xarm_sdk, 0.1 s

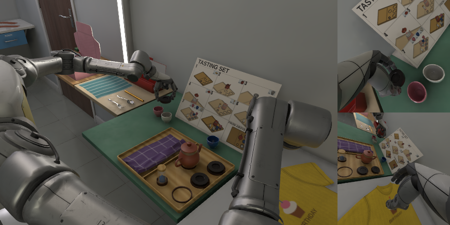R 626 -357 210, 1 2 -100, 59 81 2, 60, tips 12 13 134, 26 88 136, 7 89 135, -11 43 71. L 721 325 74, 2 0 -100, -98 20 -2, 52, tips 13 -16 134, 26 -83 136, 7 -84 135, -11 -47 60. Base. Camera 144 -686 698, 43 74 -52, 86 -52 -2
right.set_servo_cartesian([625.6, -357.3, 210.1, 178.8, -0.2, 144.1])
right.set_gripper_position(492)
right.move_thumb(12.3, 12.5, 134.0)
right.move_index(25.8, 88.4, 135.6)
right.move_middle(6.7, 89.2, 135.5)
right.move_ring(-10.6, 43.3, 71.3)
left.set_servo_cartesian([720.6, 325.0, 74.5, -178.8, 0.2, -101.3])
left.set_gripper_position(426)
left.move_thumb(12.9, -15.5, 133.8)
left.move_index(26.2, -83.2, 135.6)
left.move_middle(7.0, -84.3, 135.2)
left.move_ring(-10.9, -46.5, 60.3)
base.move(0.0, 0.0, 0.0)

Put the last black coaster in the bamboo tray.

right.set_servo_cartesian([625.8, -357.3, 210.0, 178.8, -0.2, 144.1])
right.move_thumb(12.5, 12.6, 134.0)
right.move_index(25.8, 88.6, 135.6)
right.move_middle(6.7, 89.5, 135.6)
right.move_ring(-10.6, 43.5, 71.3)
left.set_servo_cartesian([697.5, 275.5, 85.0, -179.1, 0.1, -101.4])
left.set_gripper_position(303)
left.move_thumb(12.9, -25.0, 132.8)
left.move_index(25.2, -78.8, 134.5)
left.move_middle(7.0, -79.7, 134.3)
left.move_ring(-10.9, -46.4, 60.2)
